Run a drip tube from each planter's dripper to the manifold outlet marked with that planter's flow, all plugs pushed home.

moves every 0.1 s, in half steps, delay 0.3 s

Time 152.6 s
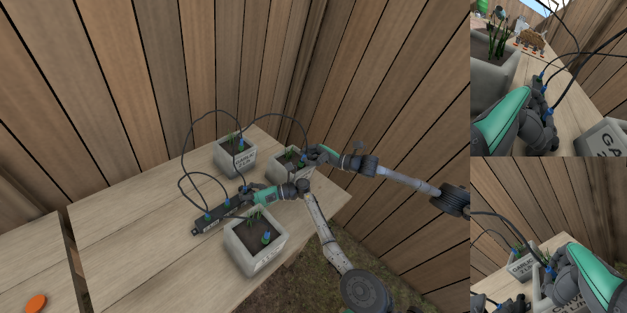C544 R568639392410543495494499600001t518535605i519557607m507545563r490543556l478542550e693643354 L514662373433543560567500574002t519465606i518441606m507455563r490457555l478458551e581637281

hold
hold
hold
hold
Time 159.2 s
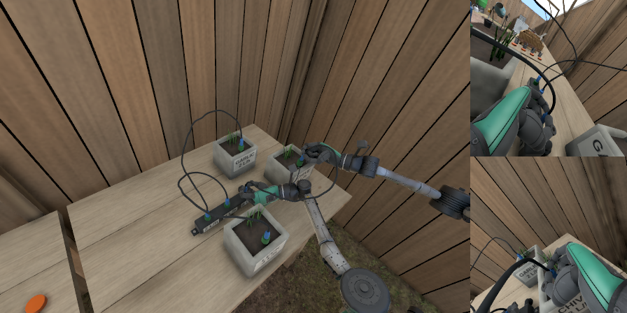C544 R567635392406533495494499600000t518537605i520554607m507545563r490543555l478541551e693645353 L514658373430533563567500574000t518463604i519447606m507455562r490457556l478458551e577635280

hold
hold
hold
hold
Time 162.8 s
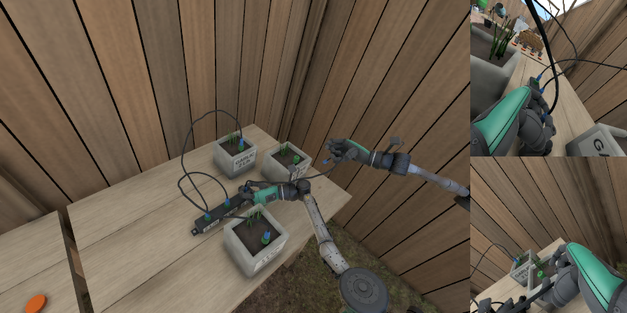C544 R589628391406533495494499600014t517526607i517568608m506543574r490540566l479539560e714640353 L514658373430534563567500574000t518463604i519447607m507455562r490457556l478458551e577635280

hold
hold
hold
hold
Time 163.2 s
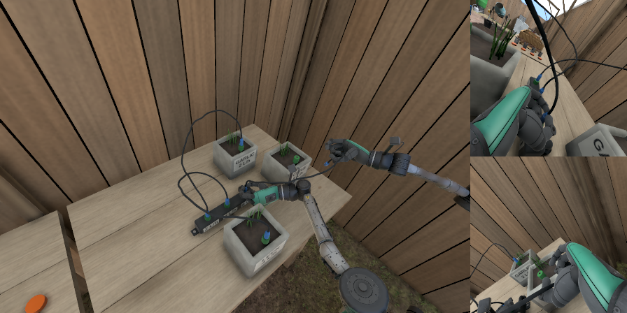C544 R589629391406533495494499600014t517526607i517568608m506543574r490540566l479539560e714641353 L514658373430534563567500574000t518463604i519447607m507455562r490457556l478458551e577635280

hold
hold
hold
hold
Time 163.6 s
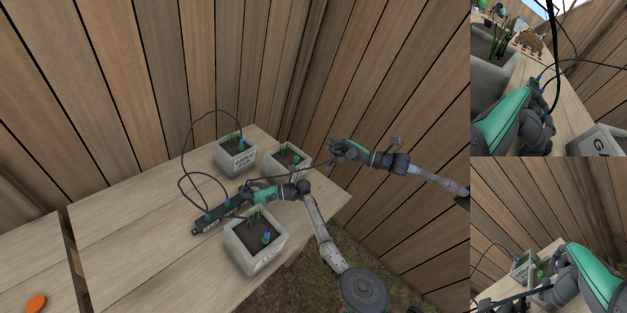C544 R589629391406533495494499600014t517526607i517568608m506543574r490540566l479539560e714641353 L514658373430534563567500574000t518463604i519447607m507455562r490457556l478458551e577635280

hold
Rt500500499
hold
hold
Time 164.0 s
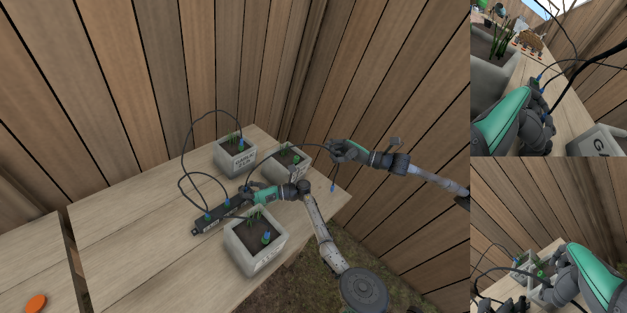C544 R589629391406533495494499600014t517526607i517568608m506543574r490540566l479539560e714641353 L514658373430534563567500574000t518463604i519447607m507455562r490457556l478458551e577635280

hold
hold
hold
hold
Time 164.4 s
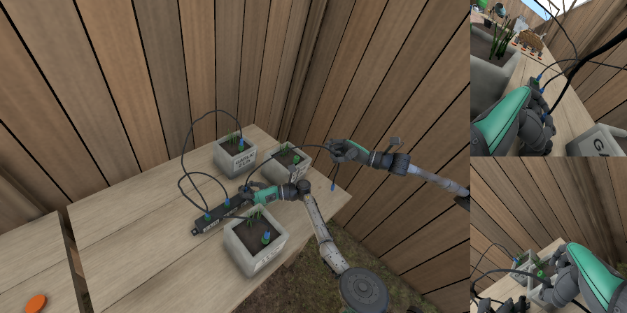C544 R589629391406533495494499600014t517526606i517568608m506543574r490540566l479539560e714641353 L514658373430534563567500574000t518463604i519447607m507455562r490457556l478458551e577635280

hold
hold
hold
hold
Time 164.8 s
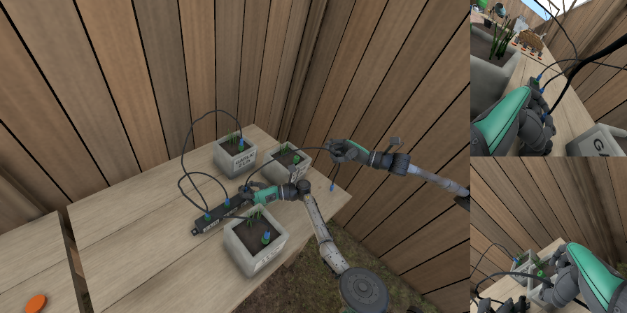C544 R589629391406533495494499600014t517526606i517568608m506543574r490540566l479539560e714641353 L514658373430534563567500574000t518463604i519447607m507455562r490457556l478458551e577635280

hold
hold
hold
hold
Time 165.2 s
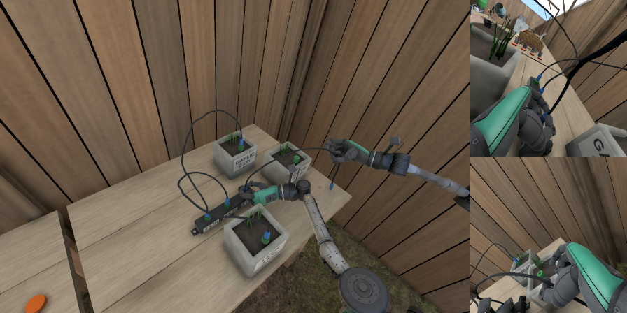C544 R589629391406533495494499600014t517526606i517568608m506543574r490540566l479539560e714641353 L514658373430534563567500574000t518463604i519447607m507455562r490457556l478458551e577635280

hold
hold
hold
hold
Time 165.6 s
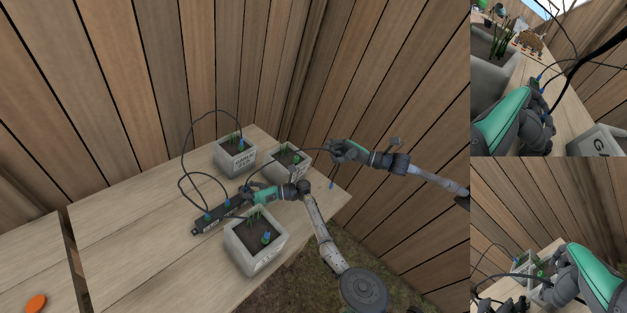C544 R589629391406533495494499600014t517526606i517568608m506543574r490540566l479539560e714641353 L514658373430534563567500574000t518463604i519447607m507455562r490457556l478458551e577635280

hold
hold
hold
L497516501
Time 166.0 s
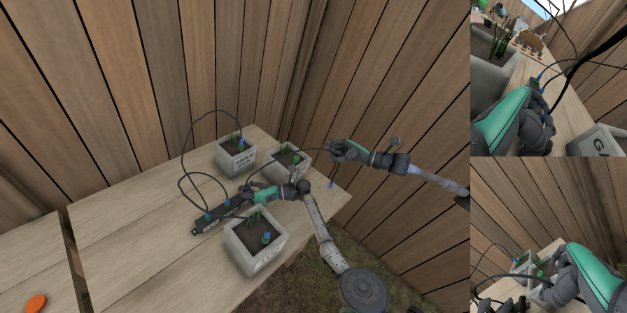C544 R589629391406533495494499600014t517526606i517568608m506543574r490540566l479539560e714641353 L514658373430534563567500574000t518463604i519447607m507455562r490457556l478458551e577635280

L497518501
L497522501
L497526501
L498530499
L498534499
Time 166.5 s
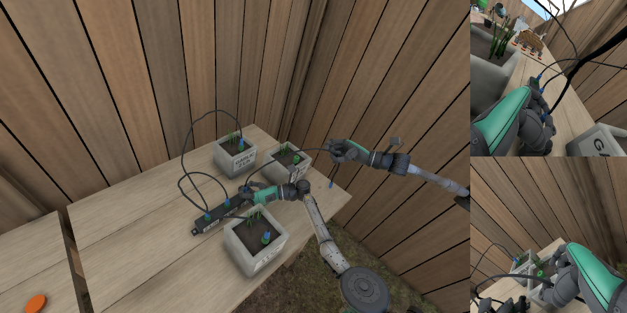C544 R589629391406533495494499600014t517526606i517568608m506543574r490540566l479539560e714641353 L513659373430533563567500574000t518463604i519447607m507455562r490457556l478458551e578635281

hold
L498532499
L498522499
L498512499
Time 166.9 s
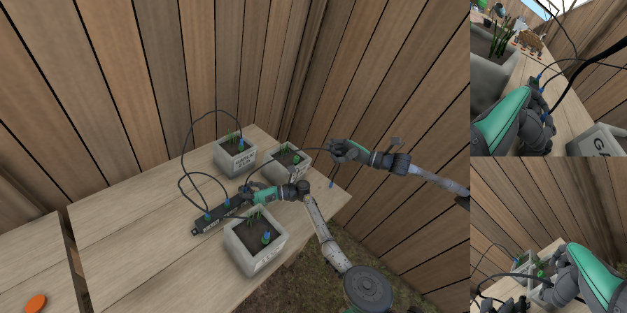C544 R589628390406533495494498600014t517526606i517568608m506543574r490540566l479539560e714641353 L513659373430533563567500574000t519463604i519447606m507455562r490457556l478458551e580635281

L498510499
hold
hold
hold
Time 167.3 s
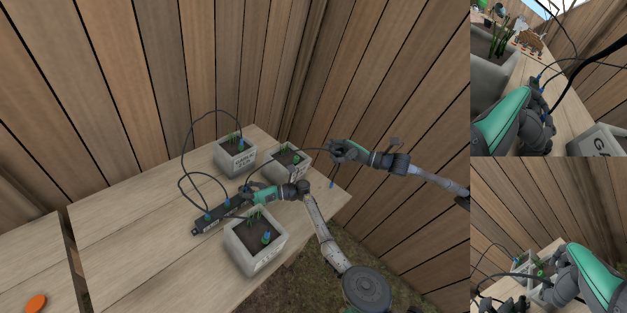C544 R589629391406533495494499600014t517526606i517568608m506543574r490540566l479539560e714641353 L513659373430534563567500574000t518463604i519447606m507455562r490457556l478458551e578635281

hold
Rt500504500i500495500 L498508499t501486493i503513492
L498504499t501488495i502511494
Ri501495500 L498502499t500493497i501506496m500501503r500500502l500501501
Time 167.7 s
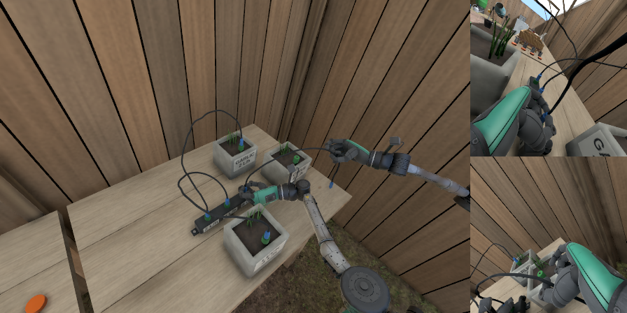C544 R589629391406533495494499600014t517526606i517568608m506543574r490540566l479539560e714641353 L513659373430534563567500574000t518463604i519447606m507455562r490457556l478458551e578635281

Rt501502501i501495500 L500500500t499503501i499495500m500502507r500502506l501502506
Ri501495500 L498500499t499510502i498487501m499499508l501502505
R498496499t500502500i500495500 L498500499t499511502i498487501m499500508r500501507l500501503
R496480498500494500500t500503500i500496500 Ll500500502
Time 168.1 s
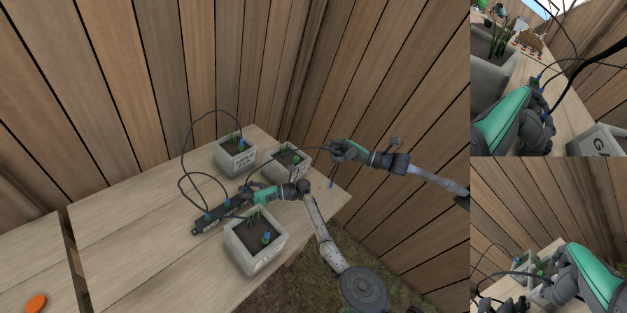C544 R589629391406533495494499600008t517530606i518563608m506543574r490540566l479539560e714641353 L514658373430534563567500574000t518463605i519446607m507456564r490458557l478459552e578635280

R493462496500488500500t500504500 L503496499t500503500m500501503r500500502
R492452498500484500500t500504500 L512482495r500500502l500500502
R490448497500482500500t500503500 L521470491t500499500i500501500
R489446496500482500500t500499499i500498499 L528468490500502500500r500500501l500500502e468496480
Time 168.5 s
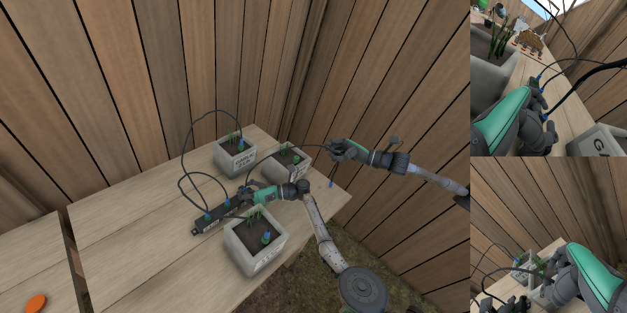C544 R588625390406533491490499599001t518534607i518557608m506543574r490540566l479539560e713638354 L514658373430534563567500574015t517474607i517432608m506456574r490459565l478461557e577635280

R488448493498482499500t501501498i501496498m500501498r500500499l500500498 L537470491
R483450493498482499500t500500499i500499500m500501500r500500501l500499500 L552470492502506501500l501500501
R476452494501482498500t500502499i500498499m500500499r500500499l500500499 L565470495502510501500
R471458491501482498500t500501501i500502501m500500501r500500501l500500501 L572468494502512501500
